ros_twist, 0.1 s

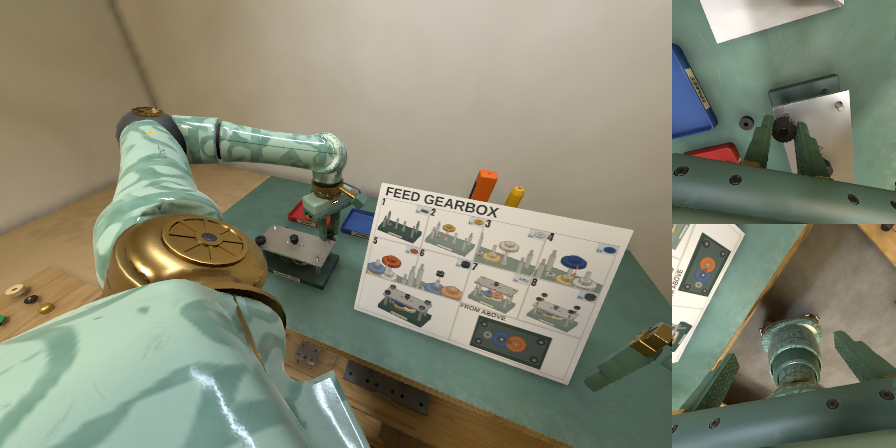R 411 -27 249, 0 0 -100, 0 -100 0, 110. L 337 501 116, 0 1 -100, -98 -21 0, 25. Base. Head 62 39. Camera 132 76 523, 37 69 -63, 88 -47 0

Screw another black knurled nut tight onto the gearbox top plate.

right_twist: {linear: {x: 0.000, y: 0.000, z: 0.000}, angular: {x: 0.00, y: 0.00, z: 0.00}}
right_gripper: {position: 0.110}
left_twist: {linear: {x: 0.000, y: 0.000, z: 0.000}, angular: {x: 0.00, y: -0.01, z: 0.03}}
left_gripper: {position: 0.000}
cmd_vel: {linear: {x: 0.000, y: 0.000}, angular: {z: 0.00}}
head: {pan: 0.00, tilt: 0.00}
